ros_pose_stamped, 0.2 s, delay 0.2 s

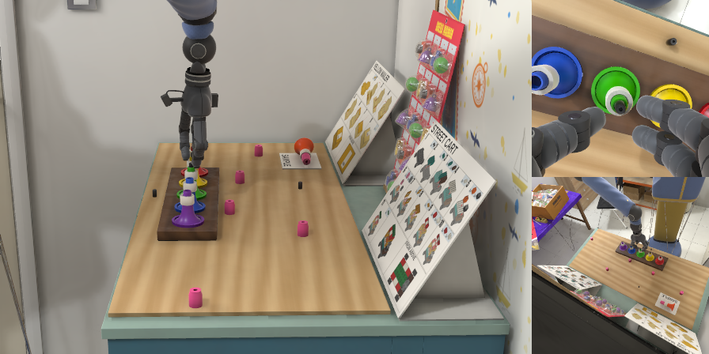R 647 -187 136, -5 8 -100, -3 100 9, 26, tips 0 -25 177, 15 24 179, -15 23 178. Base. Camera 316 -2031 695, 25 92 -31, 96 -26 1
pose: {position: {x: 0.6467, y: -0.1869, z: 0.1363}, orientation: {x: 0.016, y: -0.999, z: -0.042, w: 0.022}}
gripper: {position: 0.0264}
thumb: {thumb_x: 0.0000, thumb_y: -0.0254, thumb_z: 0.1768}
index: {index_x: 0.0152, index_y: 0.0243, index_z: 0.1785}
middle: {middle_x: -0.0152, middle_y: 0.0227, middle_z: 0.1782}
base: {forward: 0.0000, left: 0.0000, turn_left: 0.000}

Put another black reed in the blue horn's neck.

pose: {position: {x: 0.6423, y: -0.1829, z: 0.1502}, orientation: {x: 0.086, y: -0.995, z: -0.042, w: 0.021}}
gripper: {position: 0.0280}
thumb: {thumb_x: 0.0000, thumb_y: -0.0262, thumb_z: 0.1768}
index: {index_x: 0.0152, index_y: 0.0246, index_z: 0.1777}
middle: {middle_x: -0.0152, middle_y: 0.0241, middle_z: 0.1782}
